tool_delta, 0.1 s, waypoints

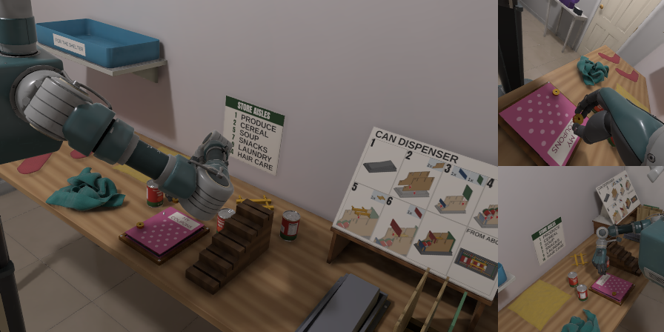R -153 744 1136, -5 99 -13, -93 0 37, 15, tips 16 33 124, 24 64 125, 6 63 125, -10 43 56, -22 42 51. Base. Camera 861, 5 47 88, 100 -10 0

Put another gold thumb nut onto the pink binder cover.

R482544534503500474486t500519493i499490497m500489496r500499500l501500501 B500500500
